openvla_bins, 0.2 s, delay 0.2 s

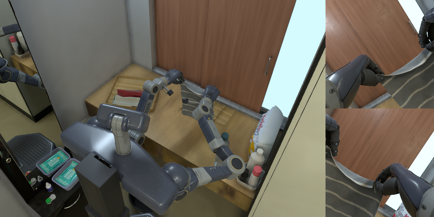R 264 -85 1627, 24 3 97, 34 -94 -5, 0, tips 17 46 121, 22 59 126, 4 55 124, -13 51 122, -28 53 109. L 115 -164 1702, 54 19 82, -49 86 12, 0, tips 14 -38 125, 19 -50 125, 3 -49 126, -13 -47 121, -27 -49 109. Base. Camera 2235, -1 -70 -72

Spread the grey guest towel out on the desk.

136 118 135 129 129 126 0 128 128 128 128 128 128 128 128 128 128 128 128 128 128 128 136 119 135 129 129 127 1 128 128 128 128 128 128 128 128 128 128 128 128 128 128 128 128 128 128
